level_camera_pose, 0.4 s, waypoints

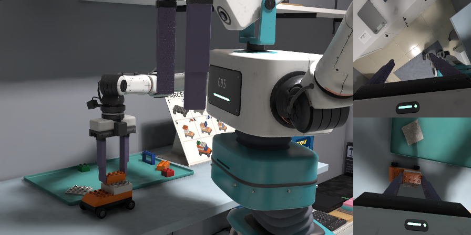R -172 414 1305, 0 100 0, 72 0 70, 62. L 4 79 606, 0 100 0, -27 0 96, 128. Base. Camera 507, 0 18 98, 100 -2 0
R457604576500600500572500570062 L501520401500600500473500596128 B500500500

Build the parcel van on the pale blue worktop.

R458607576500600500571500570052 B500500499
